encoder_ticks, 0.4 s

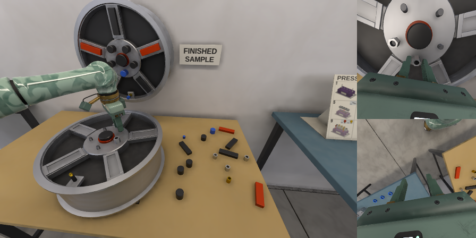R joints 114 84 -76 116 161 -146 93, 391 -421 282, 1 0 -100, 0 100 0, 50. L joints 120 66 -106 91 132 -109 31, 519 426 187, 0 0 -100, 46 89 0, 28. Torso joints 238. Base. Head 21 34. Camera 192 32 530, 77 30 -56, 37 -93 0
3350,3002,1179,3368,3885,387,3109,50,3411,2804,842,3086,3550,806,2406,28,238,0,0,2048,2292,2439

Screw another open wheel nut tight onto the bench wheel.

3361,3002,1180,3368,3902,371,3124,50,3507,2793,722,3088,3564,855,2939,28,234,0,0,2048,2293,2440
